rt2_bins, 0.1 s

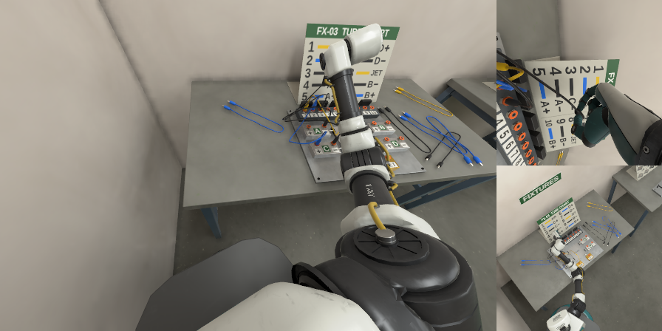R 548 -663 179, 2 -74 -67, 100 3 0, 2, tips 18 34 107, 20 57 108, 6 45 62, -10 43 56, -22 42 51. Base. Head -27 48. Camera 140 -44 487, 46 -30 -84, -45 -89 7

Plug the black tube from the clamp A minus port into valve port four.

0 128 128 128 128 128 128 255 128 128 128 128 128 128 128 128 128 128 128 128 128 128 128 125 126 124 128 128
